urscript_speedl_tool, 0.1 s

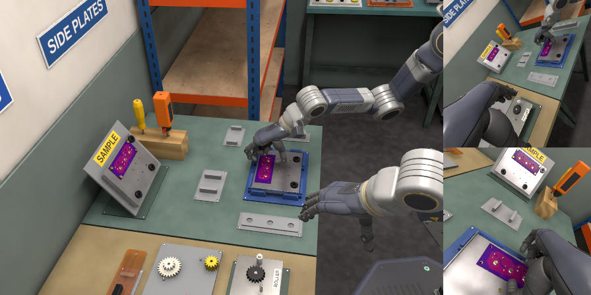R 85 820 927, -4 99 -9, -98 -2 21, 33, tips 16 14 109, 15 80 110, 6 44 74, -10 41 65, -22 39 59. L 187 611 501, 0 100 0, 67 0 -74, 96, tips 15 12 123, 21 -106 124, 4 -106 125, -13 -107 122, -28 -104 102. Base. Camera 864, -3 63 78, 100 6 0

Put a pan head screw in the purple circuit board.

speedl(in_tool([-0.023, 0.001, -0.005, 0.01, 0.00, -0.04]), a=5) # right
rq_move(172) # right
set_thumb([0.005, 0.046, -0.023]) # right
set_index([0.006, -0.041, -0.010]) # right
set_middle([0.000, 0.000, 0.000]) # right
set_ring([0.000, -0.005, 0.009]) # right
set_little([0.000, 0.000, 0.000]) # right
speedl(in_tool([0.000, 0.000, 0.000, 0.00, 0.00, 0.00]), a=5) # left
rq_move(0) # left
set_thumb([0.000, 0.000, 0.000]) # left
set_index([0.000, 0.000, 0.000]) # left
set_middle([0.000, 0.000, 0.000]) # left
set_ring([0.000, 0.000, 0.000]) # left
set_little([0.000, 0.000, 0.000]) # left
set_base([0.000, 0.000, 0.00])
